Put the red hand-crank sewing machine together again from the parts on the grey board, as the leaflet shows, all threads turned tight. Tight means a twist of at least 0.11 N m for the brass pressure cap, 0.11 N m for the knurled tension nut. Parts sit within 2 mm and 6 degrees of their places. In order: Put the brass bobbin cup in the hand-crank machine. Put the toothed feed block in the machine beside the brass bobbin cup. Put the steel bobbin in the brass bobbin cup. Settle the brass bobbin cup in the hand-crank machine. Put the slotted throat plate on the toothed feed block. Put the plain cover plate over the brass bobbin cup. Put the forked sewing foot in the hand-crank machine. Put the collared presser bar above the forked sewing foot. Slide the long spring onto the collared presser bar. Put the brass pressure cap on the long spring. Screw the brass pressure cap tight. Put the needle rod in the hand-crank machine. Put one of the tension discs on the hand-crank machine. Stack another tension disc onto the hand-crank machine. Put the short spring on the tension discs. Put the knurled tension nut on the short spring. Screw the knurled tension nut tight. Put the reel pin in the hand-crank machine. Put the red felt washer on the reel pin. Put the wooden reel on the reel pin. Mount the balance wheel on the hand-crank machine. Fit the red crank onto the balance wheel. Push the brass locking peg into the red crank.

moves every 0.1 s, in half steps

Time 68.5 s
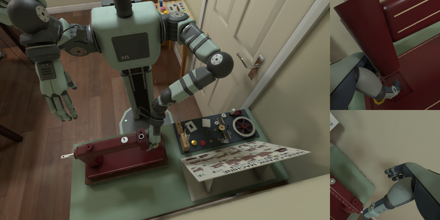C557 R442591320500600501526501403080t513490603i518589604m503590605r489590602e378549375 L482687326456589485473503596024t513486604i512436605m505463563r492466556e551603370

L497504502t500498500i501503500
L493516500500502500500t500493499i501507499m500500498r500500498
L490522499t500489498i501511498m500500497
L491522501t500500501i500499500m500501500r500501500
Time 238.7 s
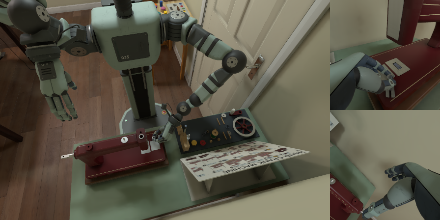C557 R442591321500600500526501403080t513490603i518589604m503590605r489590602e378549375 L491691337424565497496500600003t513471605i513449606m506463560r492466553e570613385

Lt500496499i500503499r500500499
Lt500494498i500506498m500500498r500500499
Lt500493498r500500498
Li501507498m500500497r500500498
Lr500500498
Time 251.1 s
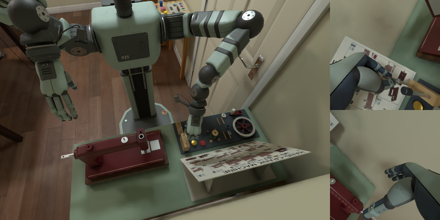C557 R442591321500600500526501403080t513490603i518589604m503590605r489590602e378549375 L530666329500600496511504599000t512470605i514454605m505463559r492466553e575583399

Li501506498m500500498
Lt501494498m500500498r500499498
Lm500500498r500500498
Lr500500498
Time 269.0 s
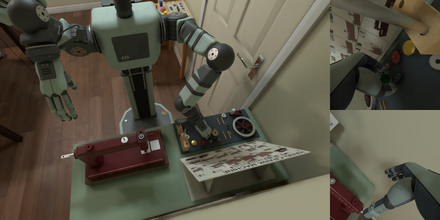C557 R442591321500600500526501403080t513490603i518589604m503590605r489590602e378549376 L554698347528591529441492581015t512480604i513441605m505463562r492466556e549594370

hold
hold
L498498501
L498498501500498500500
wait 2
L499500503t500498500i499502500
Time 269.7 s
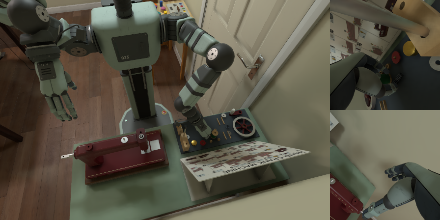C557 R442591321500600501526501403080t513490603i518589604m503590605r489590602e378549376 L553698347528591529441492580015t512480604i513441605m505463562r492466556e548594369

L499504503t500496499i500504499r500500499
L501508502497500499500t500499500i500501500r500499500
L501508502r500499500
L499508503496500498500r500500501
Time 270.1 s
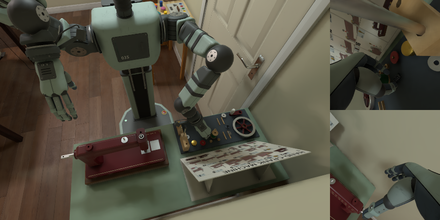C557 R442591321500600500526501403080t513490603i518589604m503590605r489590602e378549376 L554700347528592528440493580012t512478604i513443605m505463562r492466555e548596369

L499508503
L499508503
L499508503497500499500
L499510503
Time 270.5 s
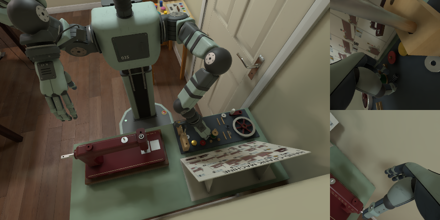C557 R442591321500600500526501403080t513490603i518589604m503590605r489590602e378549376 L553702347529592527440496580013t512479604i513443605m505463562r492466556e547598368

L499510503
L500508500
L500506500
L499506503
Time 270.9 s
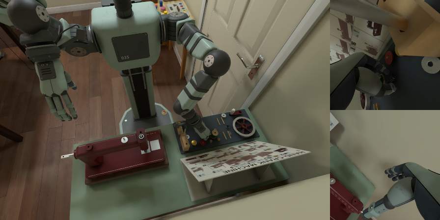C557 R442591321500600500526501403080t513490603i518589604m503590605r489590602e378549376 L554704346529592526440496580013t512479604i513443605m505463562r492466556e547599368

L499506503
L499504503
L499498503
hold
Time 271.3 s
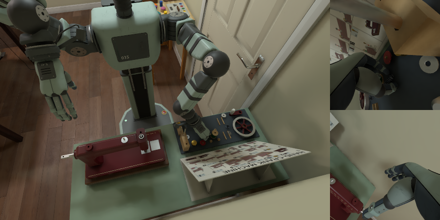C557 R442591321500600500526500403080t513490603i518589604m503590605r489590602e378549376 L553704347529592526440496580013t512479604i513442605m505463562r492466556e546600368

Li500501500
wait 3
Lt500499500i499502500
Lt500495500i500505500
Li500505500
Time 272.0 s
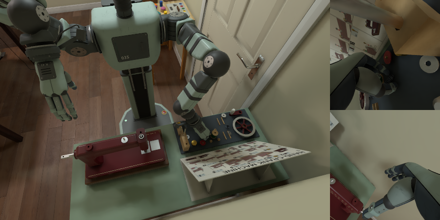C557 R442591321500600500526501403080t513490603i518589604m503590605r489590602e378549376 L553704347529592526440496580011t512478604i512444605m505464562r492466556e547600368

Li501506500
Lt500496500i501505500
Lt500496500i501505500
Lt500496500i500505500
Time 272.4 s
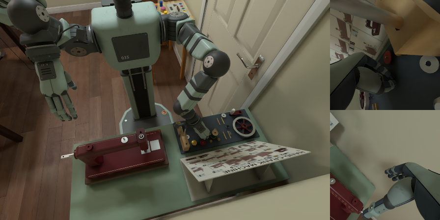C557 R442591321500600500526501403080t513490603i518589604m503590605r489590602e378549376 L553704347529592526440496580003t513473604i514450606m505463562r492466556e547600368

Lt501500500i500502500
Lt500498499i500504498m500500499r500500498
Lm500500498
Lt500495499i501505499r500500498
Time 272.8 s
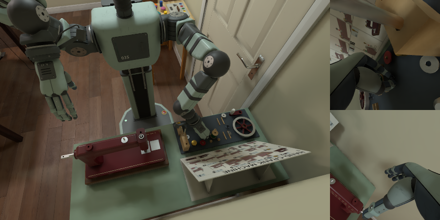C557 R442591321500600500526501403080t513490603i518589604m503590605r489590602e378549376 L553704347529592526440496580003t513473604i513452605m505463561r492466555e547600368

Lm500500498r500500498
hold
Lt500497499i500503499
Lt500499500i500501500r500500501
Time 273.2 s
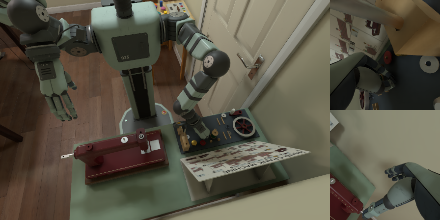C557 R442591321500600500526501403080t513490603i518589604m503590605r489590602e378549376 L553704347529592526440496580002t512472605i513452606m505463559r492466553e547600368

Lt500501500i500500499m500500501
Lt500501500i500499500
Lt500501500
Lt500501500i500498500
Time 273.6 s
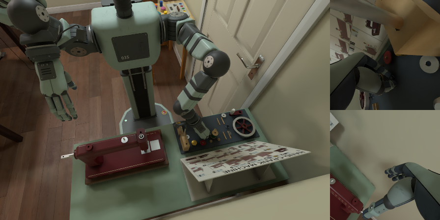C557 R442591321500600500526501403080t513490603i518589604m503590605r489590602e378549376 L553704347529592526440496580004t512474605i513451606m505463560r492466554e547600368

Lt500503500i500497500
hold
Lt500501500i499497500
Lt500499500
hold
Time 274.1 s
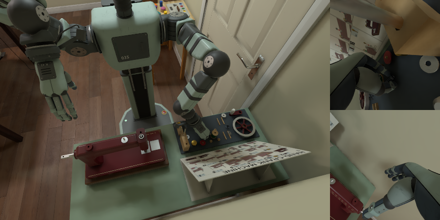C557 R442591321500600500526501403080t513490603i518589604m503590605r489590602e378549376 L553704347529592526440496580007t512475605i513447606m505463560r492466554e547600368

L501500502m500500501r500500501
L501502502
Lm500500501
Li500499500
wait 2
Lt501496500i501504500m500500501r500500501
Lt501494500i501505500
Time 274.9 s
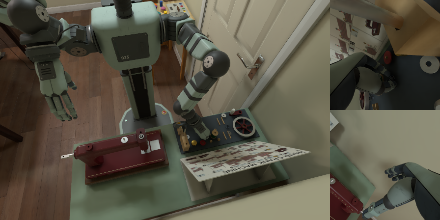C557 R442591321500600500526501403080t513490603i518589604m503590605r489590602e378549376 L554705347529592526440496580005t512473605i513448606m506463562r492466555e547600368

Li501506500
Lt500494500i501507500
Lt500497499i501505499r500500499
Li501505498m500500498r500500498
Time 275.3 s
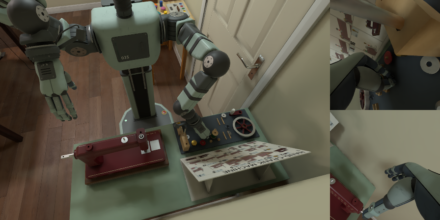C557 R442591321500600500526501403080t513490603i518589604m503590605r489590602e378549376 L554704347529592526440496580001t512471605i513451607m506463562r492466555e547600368

Li501504497
Li500503498m500500497r500500498
hold
hold
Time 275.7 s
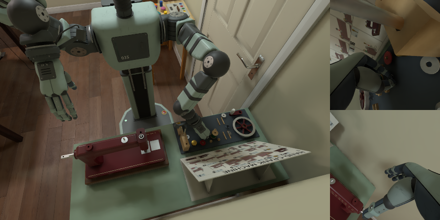C557 R442591321500600500526501403080t513490603i518589604m503590605r489590602e378549376 L554705346529592526440496580002t512471605i513450606m506463559r492466553e547600368

hold
Lt500498499i500502499
Lt500501500i500501500
Li500499500
Lt500501500
Lt500501500i500498500
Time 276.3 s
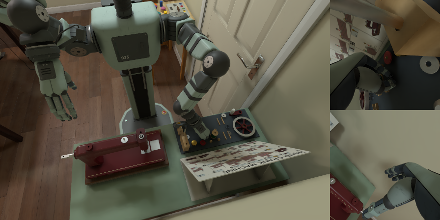C557 R442591321500600500526500403080t513490603i518589604m503590605r489590602e378549376 L553705347529592526440496580004t512473605i513450606m506463559r492466553e546600368

Lt500502500
Lt500503500i499496500
Li499495500
Lt500501500i499495500
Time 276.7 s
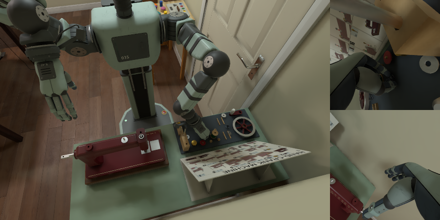C557 R442591321500600500526500403080t513490603i518589604m503590605r489590602e378549376 L553705347529592526440496580007t512475605i513448605m506463559r492466553e547600368

Li499495500
L501502502i499495501
L501504502i499495501
hold
L502506503i499494501
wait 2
Lt501495500i500500501m500500503r500500502
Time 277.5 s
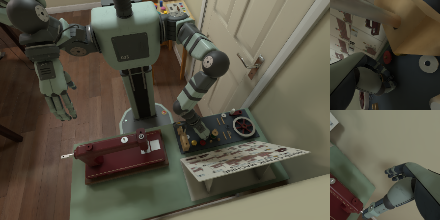C557 R442591321500600500526500403080t513490603i518589604m503590605r489590602e378549375 L553705347530592526440496580007t512475605i513447605m506463559r492466553e546600368

Lt500494500i500502501
Lt500494500i500503501r500500502
L501506504t500494499i500504500
Lt500496499i500502499
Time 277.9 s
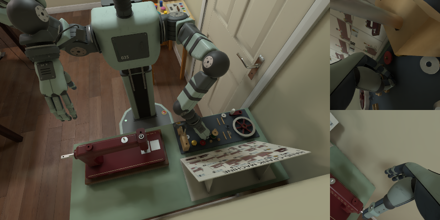C557 R442591321500600500526501403080t513490603i518589604m503590605r489590602e378549375 L554705346530592526440497580002t512471605i513450606m506463562r492466555e546600368

Lm500500499r500500499
Lt501497499m500500498r500500498
Lm500500497
hold
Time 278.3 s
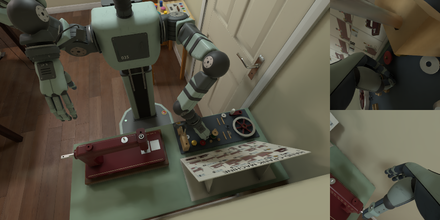C557 R442591321500600500526501403080t513490603i518589604m503590605r489590602e378549375 L554705346530592526440497580001t513470605i513449605m506463560r492466554e546600368

hold
L501500502500500500500
hold
hold
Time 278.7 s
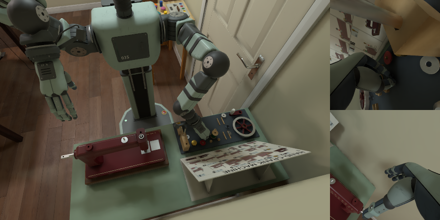C557 R442591321500600501526501403080t513490603i518589604m503590605r489590602e378549375 L554705346530592526440497580001t513470605i513450605m506463559r492466553e546600368

hold
hold
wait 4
Lt500499500i500501500
Lt500501500i500501500
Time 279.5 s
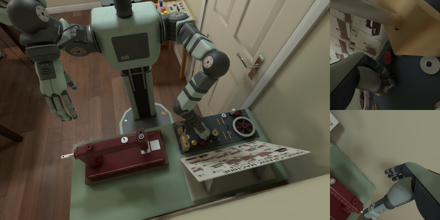C557 R442591321500600500526501403080t513490603i518589604m503590605r489590602e378549376 L554705346530592526440497580002t513471605i513449605m506463559r492466553e546600368

Li500499500
hold
Lt500501500i500498500
Li500497500
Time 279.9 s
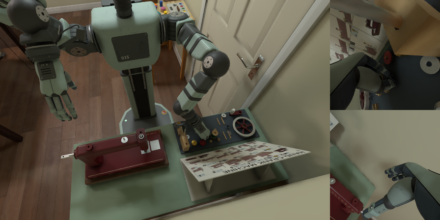C557 R442591321500600500526501403080t513490603i518589604m503590605r489590602e378549376 L554705346530592526440497580004t513472605i513449605m506463559r492466553e546600368

Lt500501500
Li499497501
L499502503i499497501
L501508504i499496501
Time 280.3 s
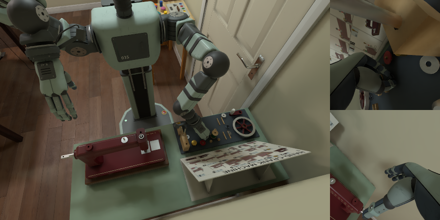C557 R442591321500600500526500403080t513490603i518589604m503590605r489590602e378549376 L554705346530592526441497580004t513473605i513449605m506463559r492466553e546600368

L502512506501500502500
Li499495501
hold
Li499495501
hold
Li499494501
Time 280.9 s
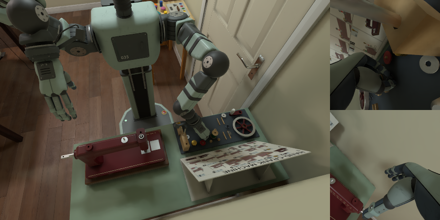C557 R442591321500600500526500403080t513490603i518589604m503590605r489590602e378549375 L554705347530592526441497580005t513473605i513448604m506463559r492466553e546601368

Lt501501500
Lt500495499i500499501m500500503r500500502
Lt500494500i500501501
hold
Lt500499500i500498501
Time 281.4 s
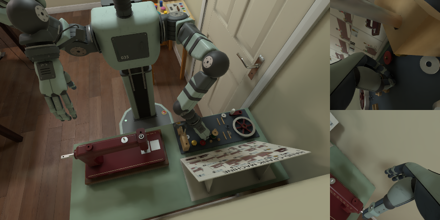C557 R442591321500600500526500403080t513490603i518589604m503590605r489590602e378549375 L554705346530592525441497580001t512470605i513449605m506463562r492466555e546601368

Lt501498499i500499500m500500499r500500499
Lm500500498r500500498
Lt500496499i500502500
Lm500500498
hold
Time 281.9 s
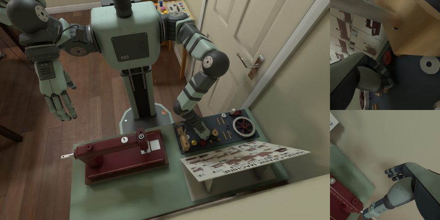C557 R442591321500600500526500403080t513490603i518589604m503590605r489590602e378549375 L554705346530592525441497580001t512470605i513449605m506463560r492466553e546601368

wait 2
Lt501494498i500502499m500500499r500499499
Li500503499m500500498r500499498
Lt501493498
Lt501494498r500500498
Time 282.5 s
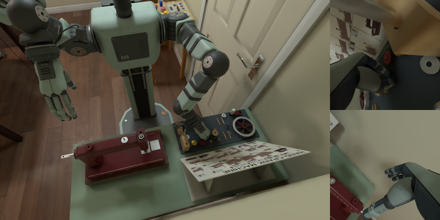C557 R442591321500600500526500403080t513490603i518589604m503590605r489590602e378549375 L554705346530592525441497580001t512469605i513449604m506463558r492465552e546601368

Lm500500499
hold
hold
hold
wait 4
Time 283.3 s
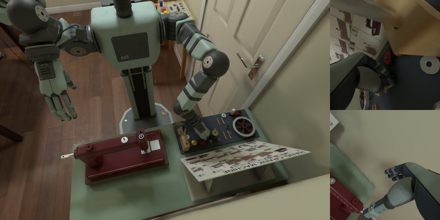C557 R442591321500600500526500403080t513490603i518589604m503590605r489590602e378549375 L554705346530592525441497580000t512469604i513449604m506463557r492465550e546601368

L500508507
L500506507
L499504506
hold
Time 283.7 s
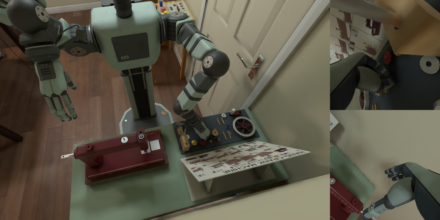C557 R442591320500600501526501403080t513490603i518589604m503590605r489590602e378549375 L554705346530592526441497580000t513469604i513449605m506463557r492465550e546600368

hold
L501504504
hold
hold
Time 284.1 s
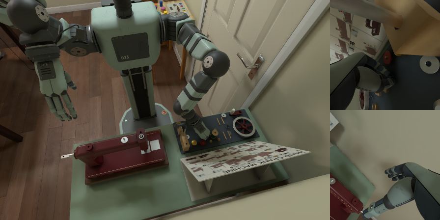C557 R442591321500600500526500403080t513490603i518589604m503590605r489590602e378549376 L554705347529592526441497580000t513469604i513449605m506463557r492465550e546600368

L501500504
L501498504
L501496504
Lt501497499
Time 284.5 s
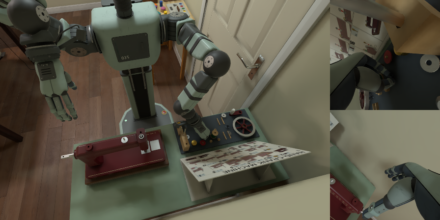C557 R442591320500600501526501403080t513490603i518589604m503590605r489590602e378549376 L554704347529592526440496580000t513469604i513448605m506463557r492465550e547600368

L499494503
L499492503
L501490502t500496499
L501490502
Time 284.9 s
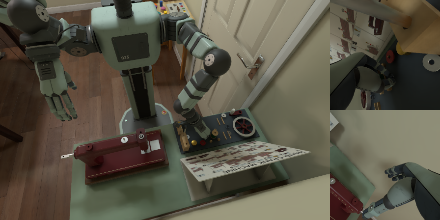C557 R442591321500600500526501403080t513490603i518589604m503590605r489590602e378549376 L554703347529592526440496580001t513469604i513449605m506463557r492465550e547598368

L498488501
L498488501
hold
L499498503
hold
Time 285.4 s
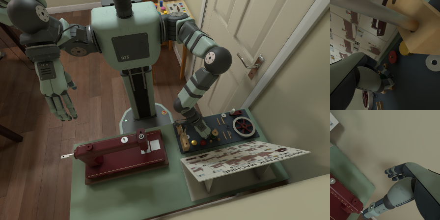C557 R442591321500600500526501403080t513490603i518589604m503590605r489590602e378549376 L554701347529592526440496580001t513469604i513449605m506463557r492465550e547597368

hold
L499486503
L498470504498500501500
L491456511494500506500
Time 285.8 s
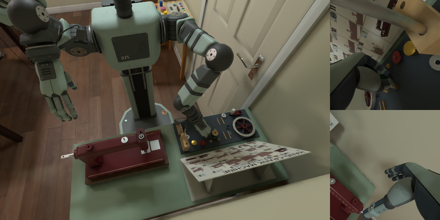C557 R442591320500600501526501403080t513490603i518589604m503590605r489590602e378549376 L553697347528593525441496580001t513469604i513449605m506463557r492465550e548594369

L481442518492500513500
L473430521486500519500
L466420521482498524500e542436552
L461416514481498525500e544438559
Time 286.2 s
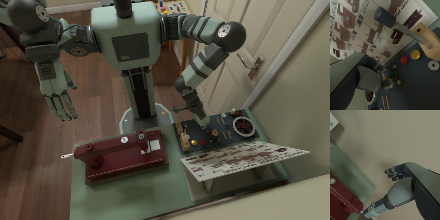C557 R442591321500600501526501403080t513490603i518589604m503590605r489590602e378549376 L546681351513598514441496580001t513469604i513449605m506463557r492465550e554581377

L461418507480498528500
L462424497478498529500
L462428489477498530500
L466436482479498530500
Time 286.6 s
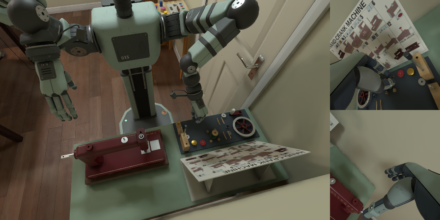C557 R442591321500600501526501403080t513490603i518589604m503590605r489590602e378549375 L537665349491600497440497580001t513469604i513449605m506463557r492465550e563570392

L470442472479498530500
L472446466478498529500
L473450463478500529500
L472454458477498530500
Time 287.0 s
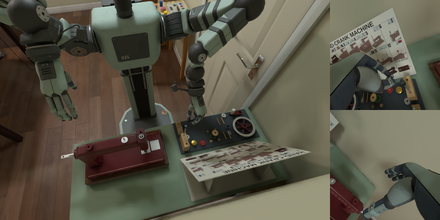C557 R442591321500600500526501403080t513490603i518589604m503590605r489590602e378549375 L530653340469593481441497580001t513469604i513449605m506463557r492465550e571570404

L473458456477498530500
L470462455478498529500
L467464454478498529500
L463466452478498529500e518532498
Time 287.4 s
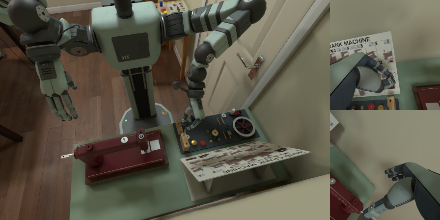C557 R442591321500600500526501403080t513490603i518589604m503590605r489590602e378549375 L522644329450580466440497580001t513469604i513449605m506463557r492465550e576575407

L459468453477498530500e511534488
L451474456477498530500
L443478461478500529500
L431484469477500530500
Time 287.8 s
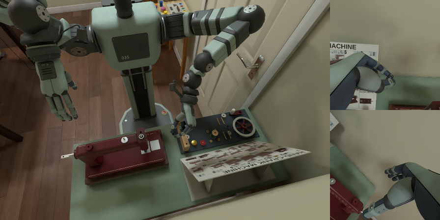C557 R442591321500600500526501403080t513490603i518589604m503590605r489590602e378549376 L511638318435560453440497580001t513469604i513449605m506463557r492465550e576581402

L423490479477498530500
L415500494478498529500t500496499i501506499
L409508508480498528500
L417512519482498524500
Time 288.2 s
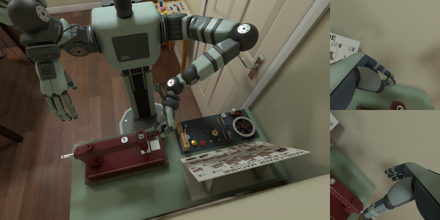C557 R442591321500600500526501403080t513490603i518589604m503590605r489590602e378549376 L491638317425537445440497580001t513470605i513449605m506463557r492465550e571590390

L430514525486500519500t500495499
L448512523490500514500
L464510519492500510500
L482504512496500505500
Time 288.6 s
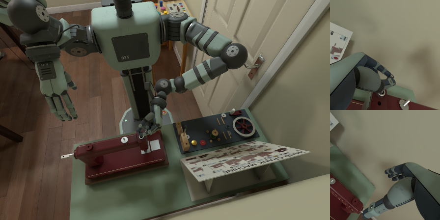C557 R442591321500600500526501403080t513490603i518589604m503590605r489590602e378549376 L481641321423527443440497580001t512470605i513450605m506463557r492465550e565602380

hold
L499498503i500503499
hold
hold
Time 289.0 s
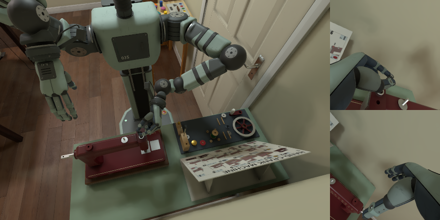C557 R442591321500600500526500403080t513490603i518589604m503590605r489590602e378549376 L480641321422526443440497580001t512469605i513449605m506463557r492465550e564603379

hold
L499502503497500502500
L501504504496500505500
L502504506496500505500
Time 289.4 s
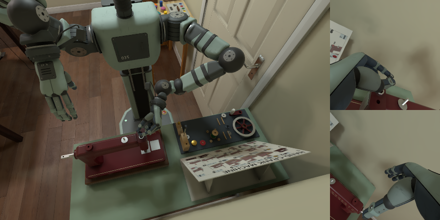C557 R442591321500600501526501403080t513490603i518589604m503590605r489590602e378549376 L481641321422523442440497580001t512469605i513449605m506463557r492465550e563605378

L503502505496500505500
L502502503496500505500
L502504503496498505500
L502504506496498505500
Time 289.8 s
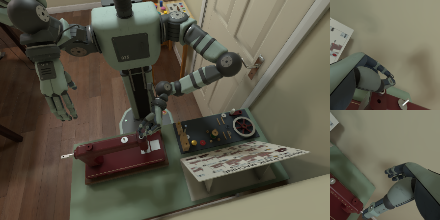C557 R442591321500600500526501403080t513490603i518589604m503590605r489590602e378549376 L481642322421519441440497580001t512469605i513449605m506463557r492465550e562609377

L502502506496500505500
hold
hold
L499500503
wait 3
